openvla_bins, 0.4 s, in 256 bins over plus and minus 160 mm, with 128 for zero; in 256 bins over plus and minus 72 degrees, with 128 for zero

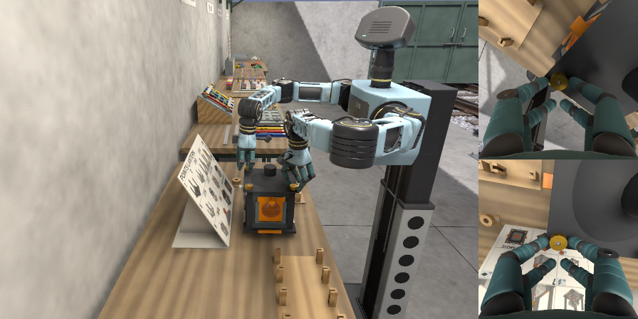R 19 26 1173, -8 92 38, 14 39 -91, 27, tips 18 -22 130, 19 22 131, -19 11 127, -19 -11 128. L 195 79 1045, 7 90 44, -63 -30 72, 28, tips 19 22 131, 19 -22 131, -19 -10 127, -19 10 127. Base. Camera 676, 0 -92 -39

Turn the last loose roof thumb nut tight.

136 131 120 128 47 93 64 128 127 129 128 128 128 128 136 131 128 120 131 116 127 131 127 46 93 63 128 128 128 128 128 128 128 122 130 128 134 130 128 128 128
